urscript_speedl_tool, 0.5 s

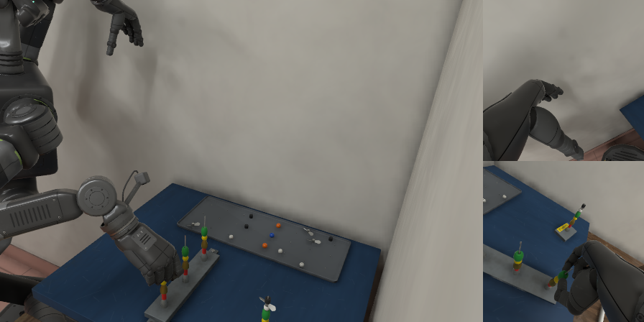R -128 591 613, 8 98 16, 89 0 -45, 3, tips 17 33 106, 18 58 108, 7 45 65, -10 42 58, -22 41 53. L -302 224 1084, -5 99 9, -44 6 -90, 96, tips 15 12 123, 21 -106 124, 4 -106 125, -13 -107 122, -28 -104 102. Base. Camera 693, 3 45 89, 100 -6 0

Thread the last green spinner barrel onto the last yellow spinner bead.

speedl(in_tool([-0.002, 0.000, 0.011, 0.00, 0.00, 0.00]), a=5) # right
rq_move(253) # right
set_thumb([0.000, -0.002, 0.000]) # right
set_index([-0.002, 0.003, 0.000]) # right
set_middle([0.000, 0.000, 0.000]) # right
set_ring([0.000, 0.000, 0.000]) # right
set_little([0.000, 0.000, 0.000]) # right
speedl(in_tool([0.000, 0.000, 0.000, 0.00, 0.00, 0.00]), a=5) # left
rq_move(0) # left
set_thumb([0.000, 0.000, 0.000]) # left
set_index([0.000, 0.000, 0.000]) # left
set_middle([0.000, 0.000, 0.000]) # left
set_ring([0.000, 0.000, 0.000]) # left
set_little([0.000, 0.000, 0.000]) # left
set_base([0.000, 0.000, 0.000])
